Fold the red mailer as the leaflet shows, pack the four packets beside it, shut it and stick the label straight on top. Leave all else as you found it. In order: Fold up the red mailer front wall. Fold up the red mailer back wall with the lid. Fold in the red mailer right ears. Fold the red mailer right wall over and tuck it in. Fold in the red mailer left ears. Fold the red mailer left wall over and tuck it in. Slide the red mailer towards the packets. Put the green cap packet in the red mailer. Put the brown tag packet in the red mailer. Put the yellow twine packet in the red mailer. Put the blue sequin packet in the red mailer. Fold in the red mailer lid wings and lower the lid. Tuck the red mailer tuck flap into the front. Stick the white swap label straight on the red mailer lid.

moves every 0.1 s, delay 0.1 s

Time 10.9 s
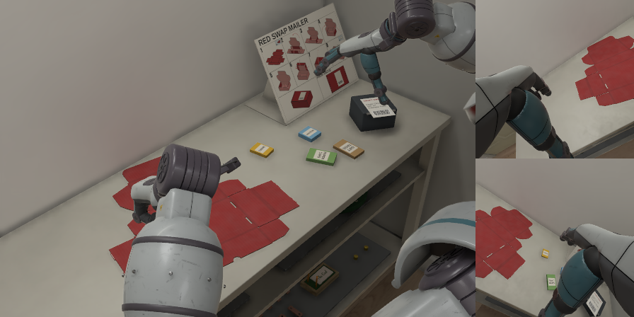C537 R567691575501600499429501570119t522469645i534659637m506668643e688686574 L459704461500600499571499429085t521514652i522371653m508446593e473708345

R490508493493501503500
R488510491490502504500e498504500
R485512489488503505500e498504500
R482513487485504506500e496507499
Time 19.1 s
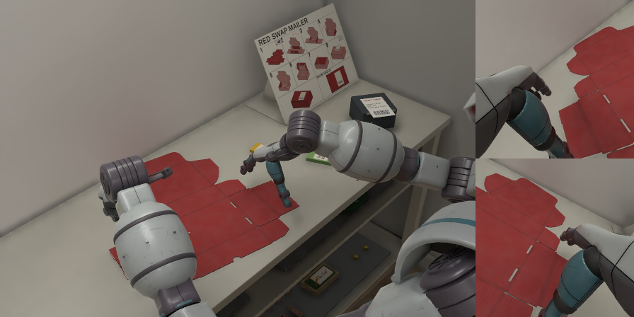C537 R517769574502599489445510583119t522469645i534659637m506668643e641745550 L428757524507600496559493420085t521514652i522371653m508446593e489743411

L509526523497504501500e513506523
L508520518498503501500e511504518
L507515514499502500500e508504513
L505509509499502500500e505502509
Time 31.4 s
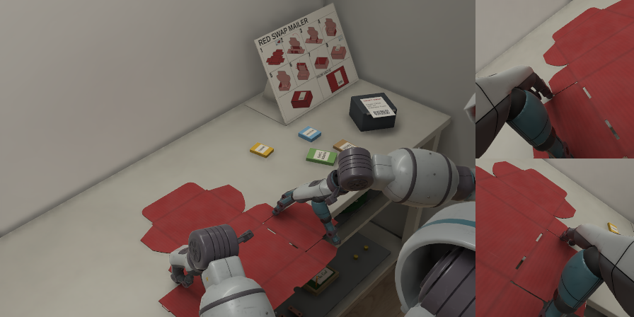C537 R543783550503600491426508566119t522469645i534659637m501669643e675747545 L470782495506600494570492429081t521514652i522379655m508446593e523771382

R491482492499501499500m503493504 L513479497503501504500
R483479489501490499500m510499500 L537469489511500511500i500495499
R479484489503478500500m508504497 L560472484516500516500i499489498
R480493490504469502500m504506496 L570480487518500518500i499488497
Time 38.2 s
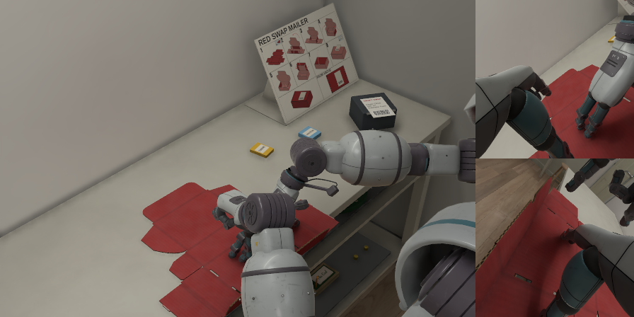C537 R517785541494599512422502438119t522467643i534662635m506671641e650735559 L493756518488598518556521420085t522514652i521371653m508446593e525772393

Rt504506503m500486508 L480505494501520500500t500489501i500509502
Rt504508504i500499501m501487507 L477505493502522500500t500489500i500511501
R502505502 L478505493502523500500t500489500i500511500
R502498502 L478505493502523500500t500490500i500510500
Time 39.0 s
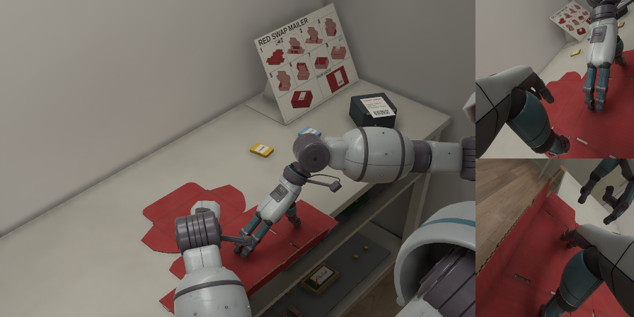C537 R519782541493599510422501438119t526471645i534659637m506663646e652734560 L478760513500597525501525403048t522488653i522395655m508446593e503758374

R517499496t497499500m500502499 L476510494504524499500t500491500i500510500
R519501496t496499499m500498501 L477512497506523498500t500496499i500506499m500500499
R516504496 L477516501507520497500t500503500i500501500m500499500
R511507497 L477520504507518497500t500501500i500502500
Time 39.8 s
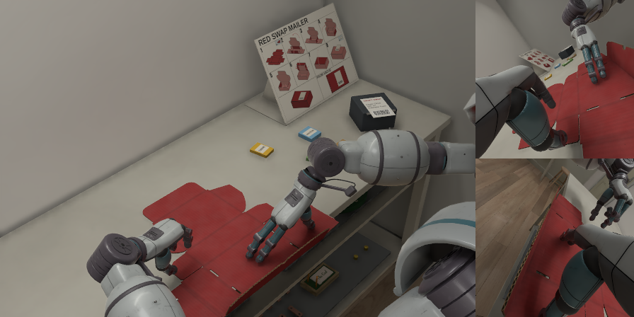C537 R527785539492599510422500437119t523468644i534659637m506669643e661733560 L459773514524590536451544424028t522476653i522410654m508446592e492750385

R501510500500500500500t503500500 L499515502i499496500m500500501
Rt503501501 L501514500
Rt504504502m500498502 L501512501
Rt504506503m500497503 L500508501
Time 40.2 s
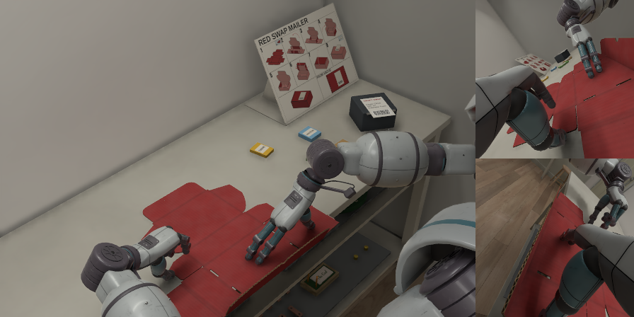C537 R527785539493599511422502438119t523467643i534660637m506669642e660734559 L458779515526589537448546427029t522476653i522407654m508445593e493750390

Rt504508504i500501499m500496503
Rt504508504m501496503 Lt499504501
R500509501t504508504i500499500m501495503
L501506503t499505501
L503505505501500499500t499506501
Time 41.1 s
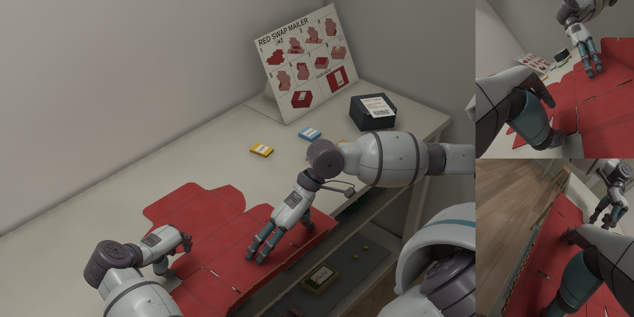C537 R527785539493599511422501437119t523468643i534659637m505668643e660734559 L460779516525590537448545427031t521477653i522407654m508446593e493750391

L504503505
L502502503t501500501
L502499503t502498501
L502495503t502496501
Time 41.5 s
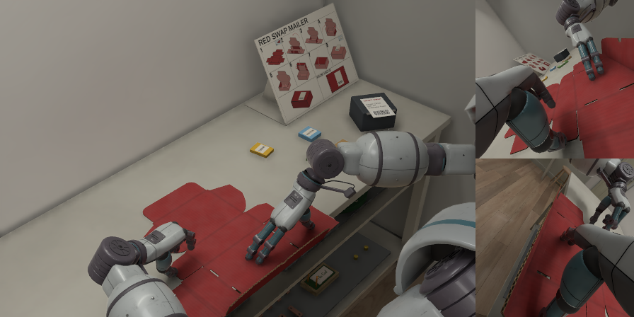C537 R527785539493599511422501437119t523468643i534659637m506668643e660734559 L462778518525590536448544427036t519482653i522407654m508446593e493751391

L502491504t503495500
L503485505t503493500
L506482507t504491499
L509481510t504489499
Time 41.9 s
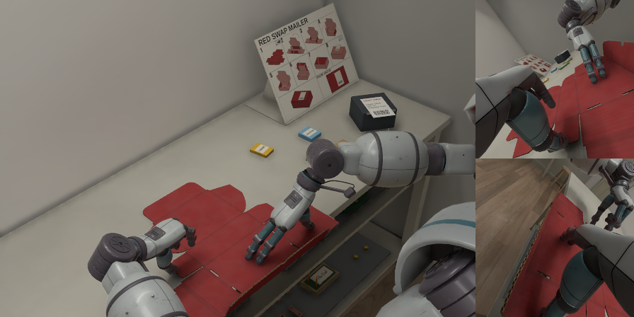C537 R527785539493599511422501437119t524468643i534659637m506668643e660734559 L462775518526589537448545427038t520485654i522407654m508446593e493750391

L512482513t504487499
L516484517t505485499
L520488520t505484498
L523495523t505482498
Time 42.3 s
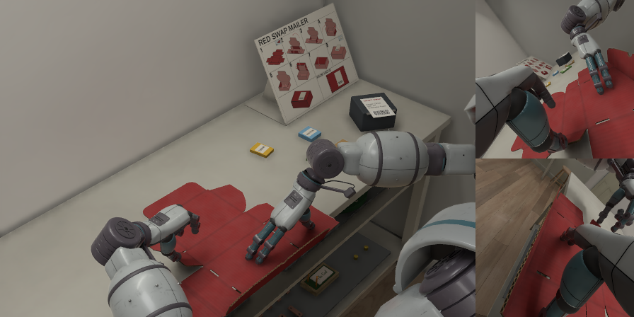C537 R527785539493599511422501437119t524467643i534659637m506668643e660734559 L466765522525590536448544427038t519485654i522407654m508446593e491748394

L523500524t505483498
L514496515t504491499
L500484502500500499500t503501501
L486486488496500503500t499507502
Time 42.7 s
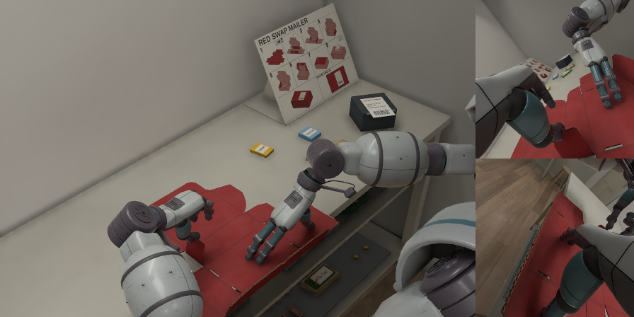C537 R527785539493599511422501437119t523468643i534659637m506669643e660734559 L473763529525590536448544427019t524466651i522407654m508446593e493750398

L479501480490500506500t497510502
L477521480486499509500t497509501
L481529484485500510500t498506500
L489523491490500507500t499503500
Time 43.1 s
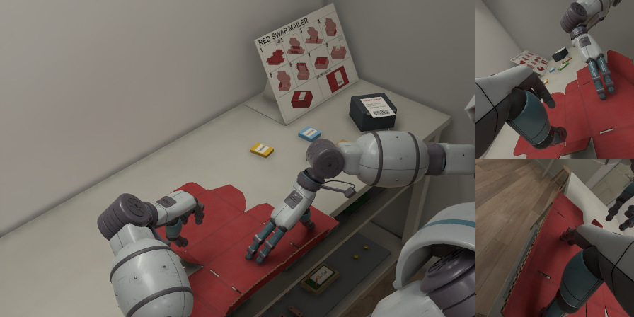C537 R527785539493599511422502437119t524468643i534659637m506668643e660734559 L466762522518595526445532423028t522474653i522407654m508446593e487744395

L495509497
hold
hold
hold
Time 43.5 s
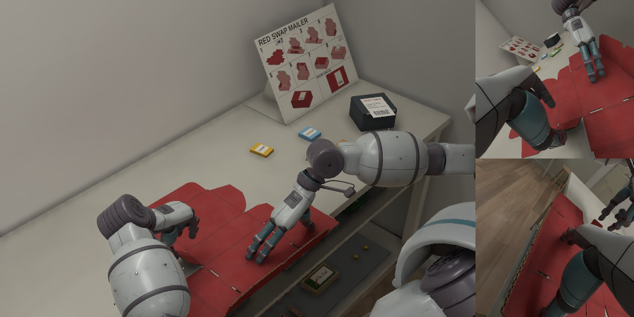C537 R527785539493599511422502437119t524468643i534659637m506668643e660734559 L463768519512598518444521420031t522477653i522407654m508446593e486742394

hold
hold
L500502501
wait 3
L497512501498506501500t500498500i500501500
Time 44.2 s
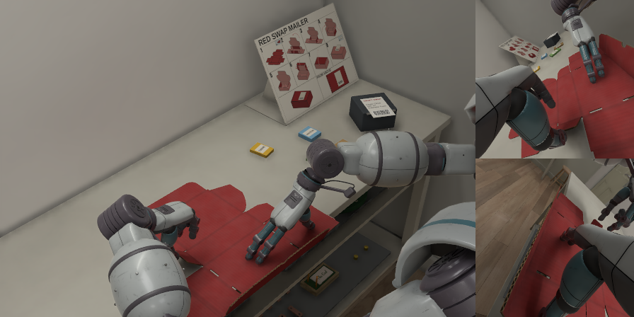C537 R527785539493599511422502437119t524468643i534659637m506668643e660734559 L463768519512598518444521420031t522477653i522407654m508446593e486742394

L496521501496511502500t500494500i501504500
L502519507496509503500
L510507514496504504500t500495500i501504500
L515500517494501506500t500496500i500504500
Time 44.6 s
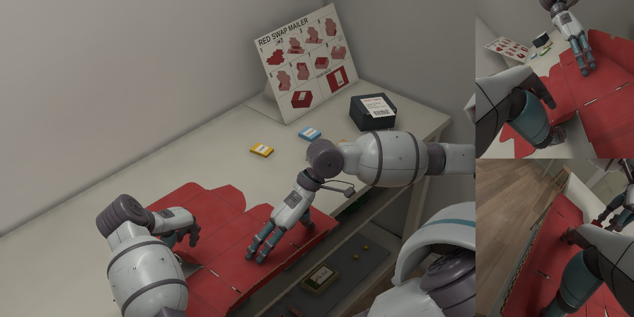C537 R527785539493599511422502437119t524468643i534659637m506668643e660734560 L464774521510599512435515426024t522472653i523411654m509446593e485741400

L515496517492500507500i500504500
L515497516492502507500t500496500i500504500
L515498515493503505500t499501500i500504500
L509499509496503503500t500501500i500504500
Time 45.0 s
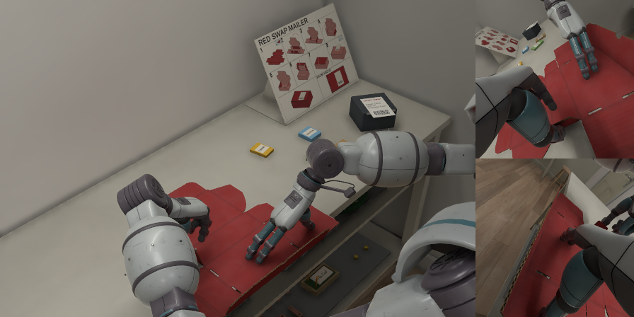C537 R527785539493599511422502437119t524468643i534659637m506668643e660734559 L469773526501600502432503426019t522470653i523415654m509446593e484739405

L502501502i500504500
L497501498i500504500
L496501498i500504500
L497501498i500504500
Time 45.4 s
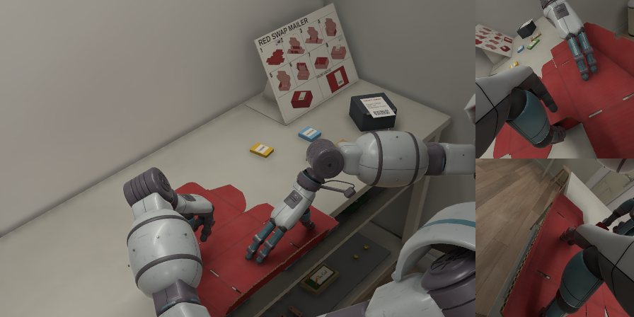C537 R527785539493599511422502437119t524468643i534659637m506668643e660734559 L470773526500600500431500428019t521471653i523419655m509446593e484738408

L497501498i501504500
L497501498i501504500
L496501498i501504500
L497501498i500504500
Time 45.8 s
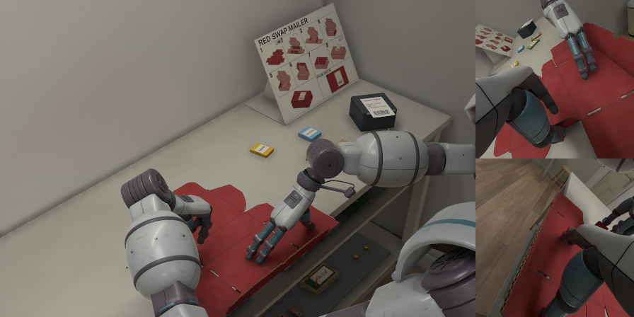C537 R527785539493599511422502437119t524468643i534659637m506668643e660734559 L469773525500600500431500428016t522471653i524424655m509446593e483738407

L497501498i500504500
L498501499i500504500
Li501504500
Li501504500
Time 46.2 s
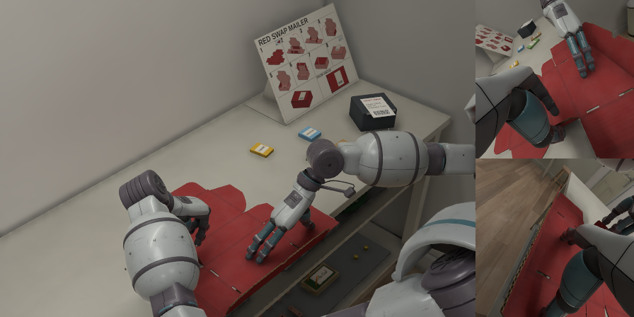C537 R527785539493599511422502437119t524468643i534659637m506668643e660734559 L468773525500600500431500428014t522471653i524429655m508446593e483738406

Li501504500
Li500504500
Lt500495499i500501499
Lt500485497i501509496m500500498
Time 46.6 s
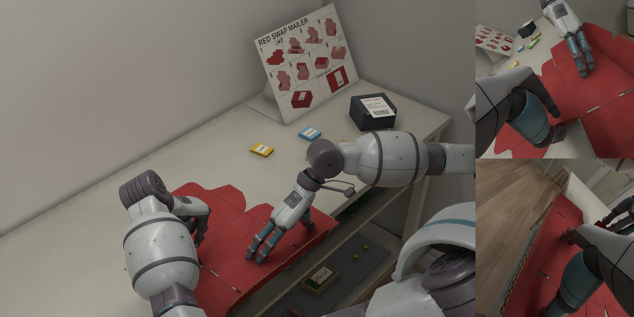C537 R527785539493599511422502437119t524468643i534659637m506668643e660734559 L468773525500600500431500428011t522471653i525433655m508446593e483738406

Lt501476494i503518492m500501496
Lt502472492i504524490
Li503518491m500500496
Lt502479493i503519491m500500496
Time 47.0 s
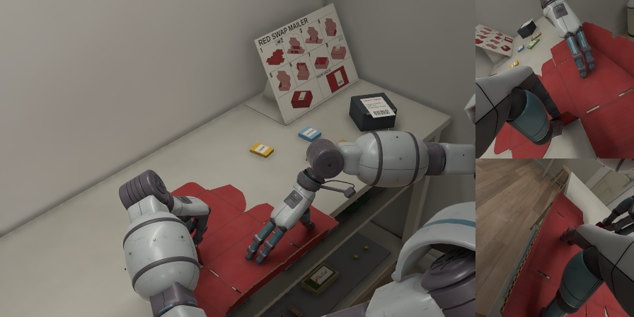C537 R527785539493599511422502437119t524468643i534659637m506668643e660734559 L468772525500600500431500427000t522459651i527441652m509446588e483738406

Lt502478493i503520491m500500496
Lm500500496
Li503521490m499501505
Lt503477492m500499508
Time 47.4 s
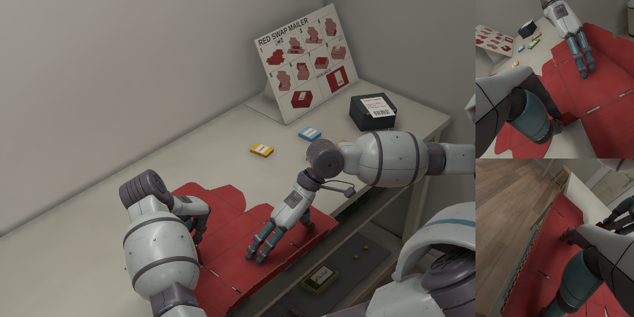C537 R527785539493599511422502437119t524468643i534659637m506668643e660734559 L468772525500600500431500427000t522459652i526442653m509446584e483738406

Lm499499508
Lm499498508
Lm499498508
Lm500497508
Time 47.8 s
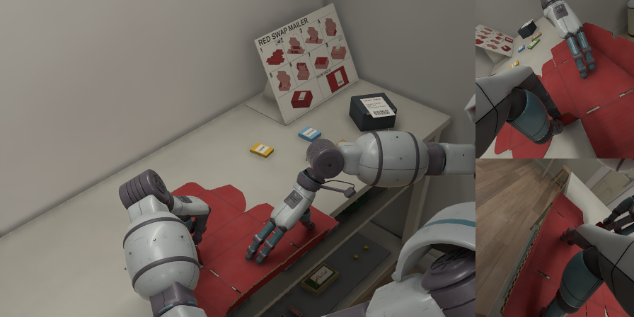C537 R527785539493599511422502437119t524468643i534659637m506668643e660734559 L468772525500600500431500427000t522459652i526442653m507445595e483738406

Lm500497508
Lt502477492m500496508
Lm500496508
Lm500495508
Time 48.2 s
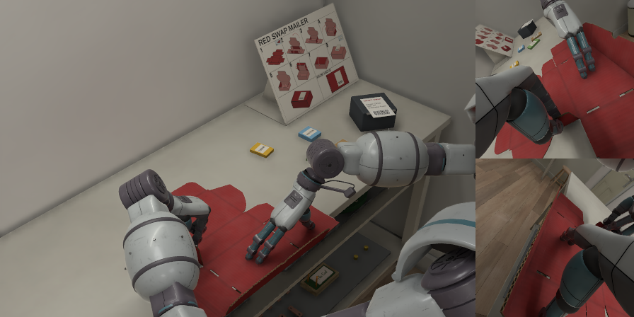C537 R527785539493599511422502437119t524468643i534659637m506668643e660734559 L468772525500600500431500427000t522459652i526442653m507441605e483738406

Lm500495508
Lm500494508
Lm500494508
hold
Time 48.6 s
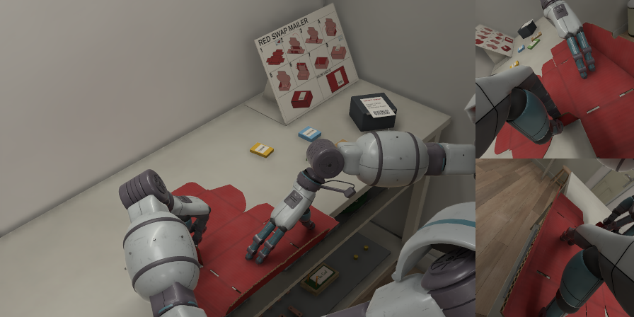C537 R527785539493599511422502437119t524468643i534659637m506668643e660734559 L468772525500600500431500427000t521459652i526442653m507435616e483738406

R501510501 L501501499
R501511501 L502500498499500501500
L504499496499501502500
L506499495499501503500
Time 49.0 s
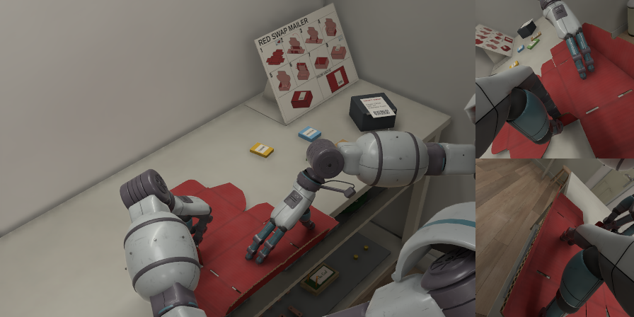C537 R527785539493599511422502437119t524468643i534659637m506668643e660734559 L469772524499600500431499427002t521459652i526442653m507432620e483738406

Rt503499500i500500501m500499500 L509498493499501504500
Rt503498500 L511498492498501504500
Rt503497499m498499501 L512498491498501504500
Rt503499500m496497503 L512499490498501504500
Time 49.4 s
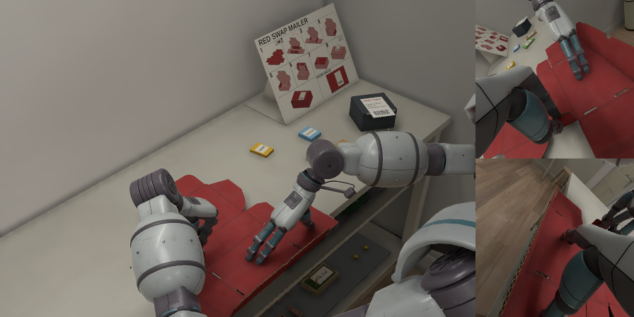C537 R527785538493599511422502437119t523465643i534660637m508670641e660734559 L472771521493600499431494428002t521459652i526442653m507432620e483738402

R501510502t504502501i500503497m494495504 L513501489498501505500
Rt504506503i500505495m493492506 L514503489498501505500
L515505489498501505500
L515507490497501504500
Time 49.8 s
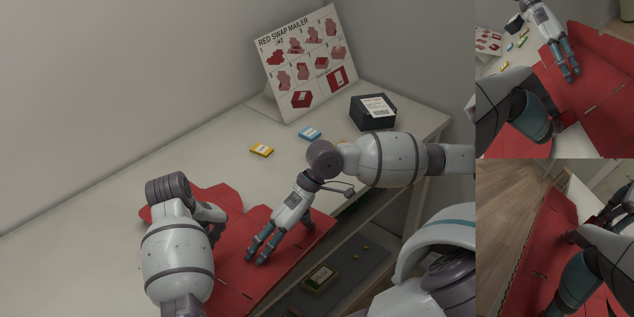C537 R527785538493599511423501436119t523464642i534660637m504670642e660734559 L476771516486599497431488429002t521459652i526441653m507432620e483739397

Rt503506504i500505495m504497501 L515512490497501504500
Rt504507504i500503497m508498500 L513517490497502504500
Rt504507504i500502498m510498500 L511520491497502504500
Rt504508504i500503498m509494503 L510522492497501503500
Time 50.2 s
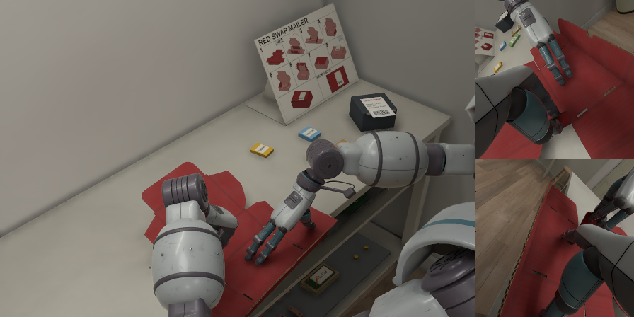C537 R527785538493599511422502437119t523466643i534661636m506671641e660734559 L481772513479598495431482430003t520460652i526442653m507432620e483739394

Ri501505495m507491505 L508522493498501503500
Rm502489507 L507523494498501502500
Rt502502502i500499500m494497503 L505521496498501502500
Rt503501501i499500500m489496504 L503521497498501502500
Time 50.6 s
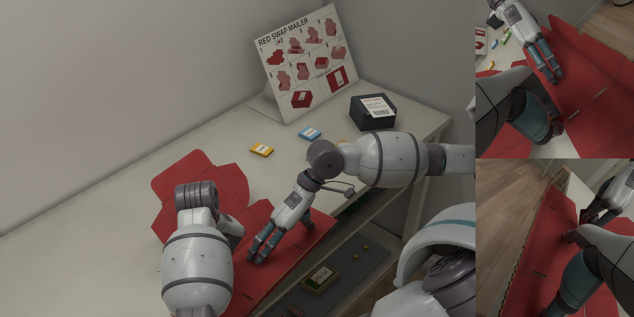C537 R527785538493599511422502438119t523466643i534662636m510669641e660734559 L484776510474596494431477431004t521462653i527445652m507432620e484741391

Ri500501499m489495505 L501520498
Rt504504502i501505495m490493505 L500520499498501501500
Rt504506504m495492506 Lm500492507
Rt504507504i502505496m501491505
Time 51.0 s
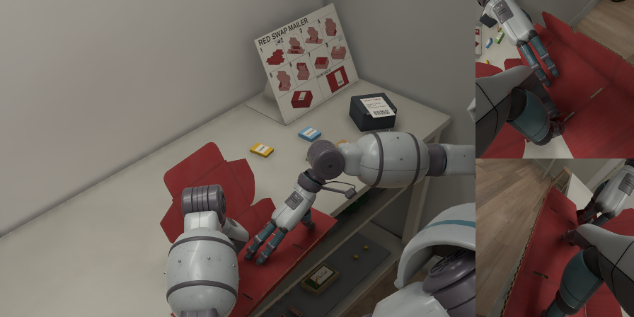C537 R528785538493599511423501437119t521465642i534660637m500669643e660734559 L485778509471595493432474432004t523463653i527446651m507432620e485742391

Lm499492507
Lm499491506
Lm500490506
R500506503 L497511500m500490506
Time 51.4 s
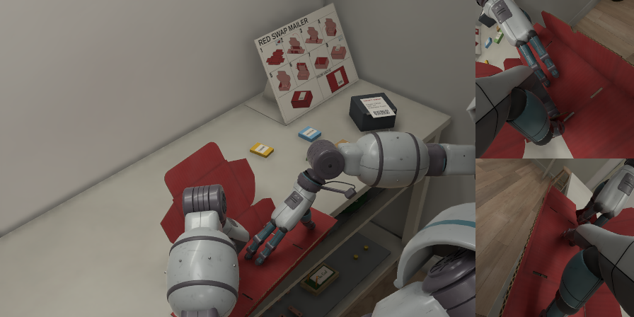C537 R527785538493599511422501437119t522466642i535664634m501668643e660734559 L485778509471595493432474432010t523463653i527446651m507420630e485742391

R500499503 L499505501
R500495503 L497501503498500496500
Rt503501501i499497502m508504497 L493500506495499492500
Rt503497499m511510493 L488500510492499487500
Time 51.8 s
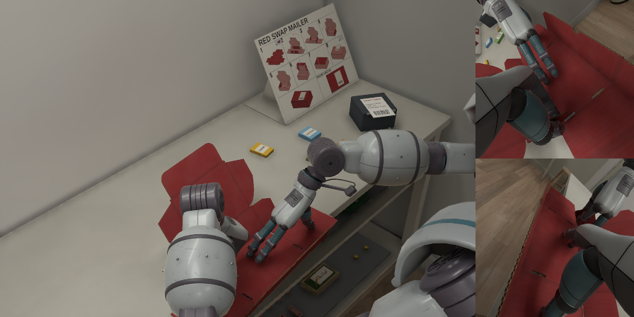C537 R528784539493599510422501437119t525470645i535664634m502662647e661733560 L485778510474596491431475432014t523463653i527446651m507412634e484741391

Rt501497499m506507495 L484500514490498483500
Rt497499499i500503497m499501499 L481501516488498480500
Rt496501500m495498502 L480502517487498480500
R499501500i500505496 L482502516488498482500
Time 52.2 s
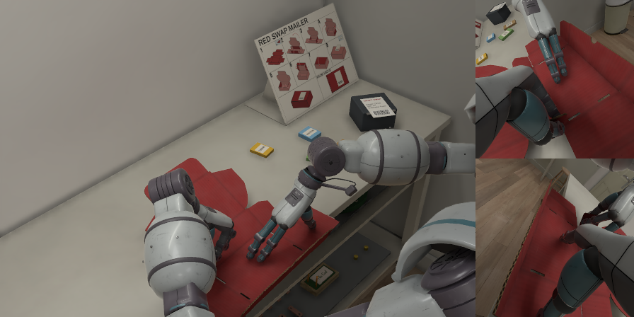C537 R528784539493599510422501437119t525468644i534657639m509670642e661733560 L480776514498597476428482433014t522463653i527446651m507412634e483738404

Rm498499501 L486502514490498485500
R500505500 L491502510493499490500
R500512500 L496501505497500495500
R500514500 L499501502
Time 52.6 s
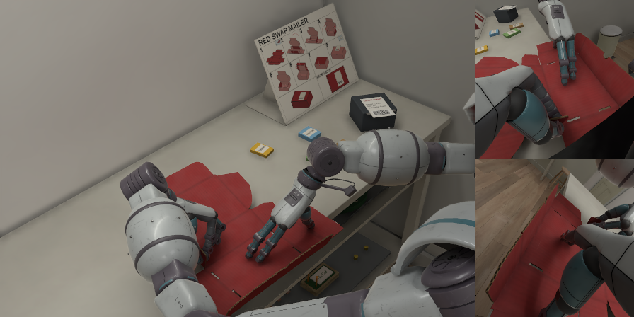C537 R527785539493599510422501438119t522468644i534658638m506668643e661733560 L475776519517592464427487433013t521463653i527446651m507412634e484733420

R501512500t503501501
Ri501505496m501499500 L499501501500500501500
Rt504504502
Rt504506503i501505496m502498501
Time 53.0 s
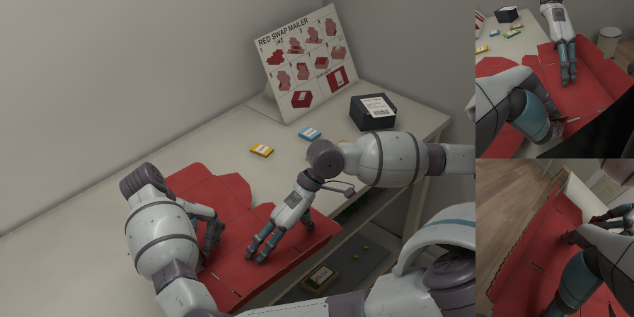C537 R527785539493599511422502438119t522467643i534660637m505669642e660734559 L475776519517592464427487433013t521462653i527446651m507412634e484733421

Rt504508504i501505496m503497502 Lt499500500i499492503m499507502
Rt504509504i500501499m503497503 L500501501t499500500i499494502
Rt504509505i500498502m503496504 Lt500499500i500494502m499507502
Lt501499500i500493502m500507502
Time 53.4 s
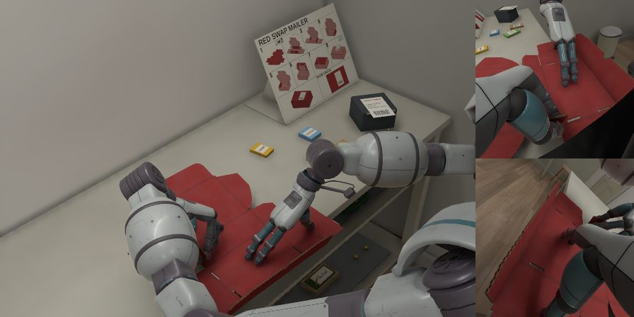C537 R527785539493599511422502438119t522468643i535663634m506669642e660734559 L475776519517592464427487433014t520463653i526441653m506418636e484733421

Lm500507502
Li499493501m500507502
Li498493501m500507501
Li498493501m501507501
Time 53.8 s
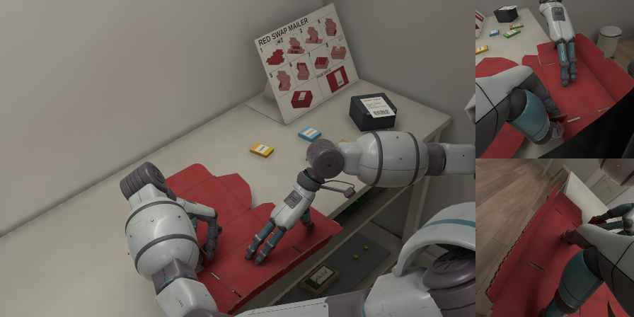C537 R527785539493599511422502438119t523468644i534660637m507669643e660734559 L476776519516592464427487433013t521463653i526434655m506426639e484733421

Li499494501m501507501
Lm501507501
Lm500507501
Lm500505501
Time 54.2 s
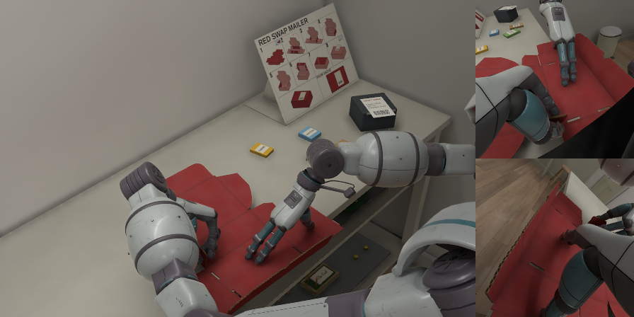C537 R527785539493599511422502438119t523468644i534660637m507669643e660734559 L476776519516592464427487433012t521463653i525427656m507434641e484733421

Lm500502502
Lm500500503
L498499502499500498500m500499504
L495496503496500494500i500499500m500498504
L493494504494500490500m500497504
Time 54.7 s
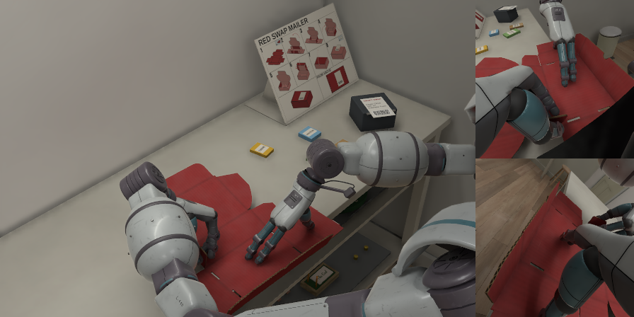C537 R527785539493599511422502438119t523468644i534660637m507669643e660734559 L475776519517592464427487433011t521463653i525427656m507437644e484733422

L493494505494500489500m500497504e498484522
L494495505494500490500m500497504e495480520
L493494504494500490500m499497504e495479521
L495495504495500492500m499497504e499485518
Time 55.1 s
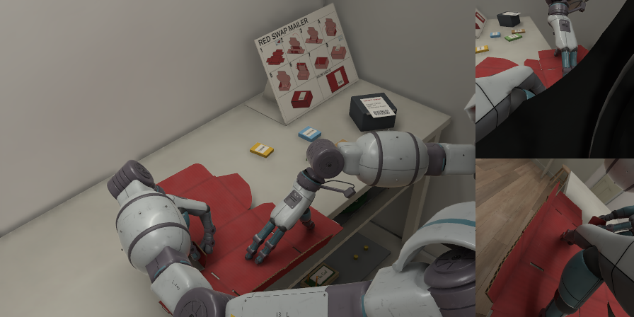C537 R527785539493599511422502438119t523468644i534660637m507669643e660734559 L473773520529585457425492434013t521463653i525426656m506433650e483727430

Lm499497503
L499500501499500499500m500497502
hold
L499501501
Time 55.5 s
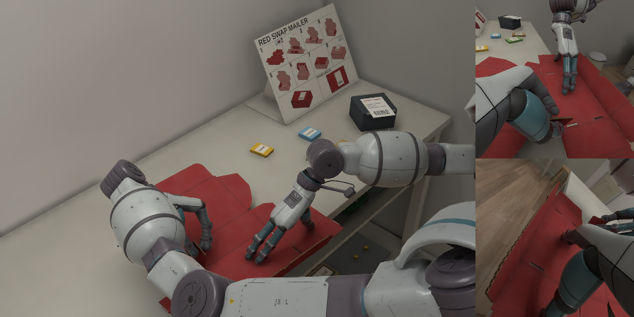C537 R527785539493599511422502438119t523468644i534660637m507669643e660734559 L473771520536581453425495434015t521463653i525426656m505429654e483723435

hold
Lt500501500i503506499m500492500
Lt499500500i504512496m501493499
Lt501490500i503512496m501491501
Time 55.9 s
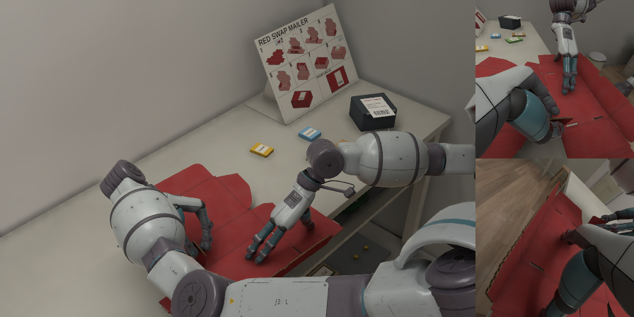C537 R527785539493599511422502438119t523468644i534660637m507669643e660734559 L472771520536581453425495434016t521463653i526429655m506425654e483723435

Lt500493502i502508497m500486504
Lt499494502i501506497m500486504
Lt500491500m500485504
Lt501487497i501505497m500485503
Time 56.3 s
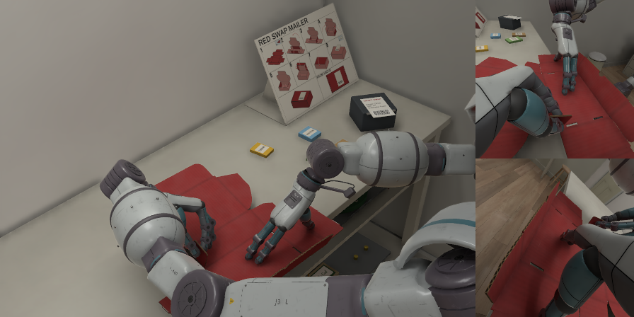C537 R527785539493599511422502438119t523468644i534660637m507669643e660734559 L472771520536581453425495434014t521459656i529439651m506409657e483723435

Lt500491497i501506496m500485502
Lt498499498i500509495m500485501
Lt497505498i499512493m500484500
Lt497506498i498512493m500484500
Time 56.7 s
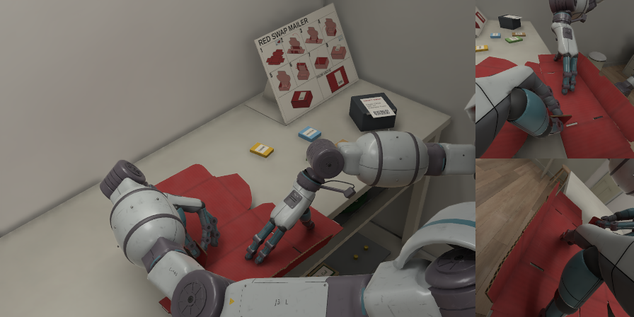C537 R527785539493599511422502438119t523468644i534660637m507669643e660734559 L472772520536581453425495434023t520459655i531441649m506391660e483723435

hold
hold
Lt502486499i500504498m500484497
Lt503487500i501505497m500484497
